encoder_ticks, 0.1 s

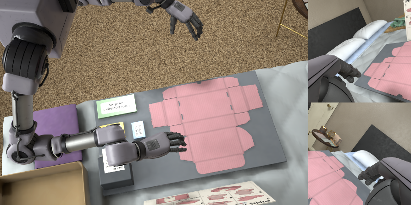R joints -20 25 125 47 -49 -27, 409 -251 899, 28 20 -94, 77 54 34, 96, tips 15 -12 123, 26 105 124, 5 106 125, -16 106 122, -40 102 103. L joints -18 18 126 34 -57 -7, 410 250 899, 17 -24 -96, -93 29 -24, 96, tips 15 12 123, 26 -105 124, 5 -106 125, -16 -106 122, -40 -102 103. Torso joints 595. Base. Camera 570 -780 2216, -15 46 -87, 98 16 -9
1823,2330,3468,2581,1487,1741,96,15,-12,123,26,105,124,5,106,125,-16,106,122,-40,102,103,1845,2256,3476,2434,1403,1969,96,15,12,123,26,-105,124,5,-106,125,-16,-106,122,-40,-102,103,595,0,0,2048

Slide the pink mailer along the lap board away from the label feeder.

1825,2324,3468,2578,1483,1739,96,15,-12,123,26,105,124,5,106,125,-16,106,122,-40,102,103,1845,2261,3476,2437,1405,1971,96,15,12,123,26,-105,124,5,-106,125,-16,-106,122,-40,-102,103,595,6,50,1977
